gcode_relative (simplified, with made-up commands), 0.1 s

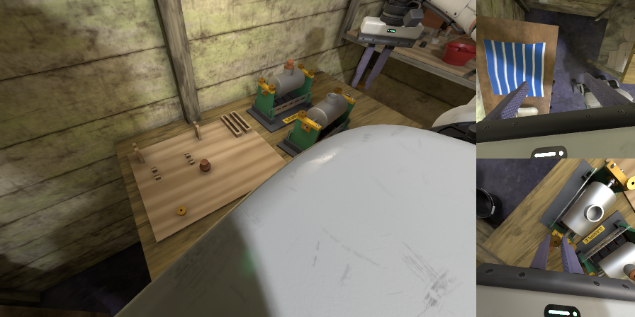R 247 -739 205, 0 -1 -100, 91 42 0, 25. L 466 398 295, 0 0 -100, 0 -100 0, 128. Base. Head -46 50. Camera 123 -55 527, 45 -46 -77, -72 -70 0

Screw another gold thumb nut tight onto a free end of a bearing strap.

T1 G91 G1 X0.9 Y0.2 Z-8.3 A0.3 B0.0 C0.0 S19.6
